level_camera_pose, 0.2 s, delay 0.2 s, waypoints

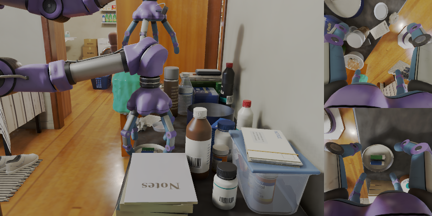R -34 347 740, 0 100 0, 70 0 -71, 126, tips 0 -73 179, 73 0 179, 0 73 179, -73 0 179. L -48 88 1079, 0 100 0, -22 0 -98, 195, tips 0 110 179, 110 0 179, 0 -110 179, -110 0 179. Camera 389, 0 30 95, 100 -1 0
R492587435500600500570500429126t500500500i500500500m500500500r500500500 L488522520500600500478500402195t500500500i500500500m500500500r500500500

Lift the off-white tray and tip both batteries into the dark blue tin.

R491588435501600500568500427122t500503500i497500500m500497500r503500500
